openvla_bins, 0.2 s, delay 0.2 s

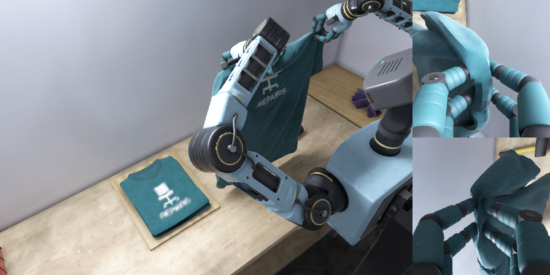R 383 -357 1067, -33 15 93, 45 89 2, 0, tips 18 -10 129, 19 6 128, -19 7 128, -19 -9 129. L 74 -201 932, -34 15 93, -45 -89 -2, 0, tips 19 9 129, 19 -6 129, -19 -7 129, -19 9 130. Base. Camera 2049, -5 -71 -71

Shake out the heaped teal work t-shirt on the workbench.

131 127 130 128 128 128 0 128 128 128 128 128 128 128 128 128 128 128 128 124 130 127 128 128 128 0 128 128 128 128 128 128 128 128 128 128 128 128 128 128 128
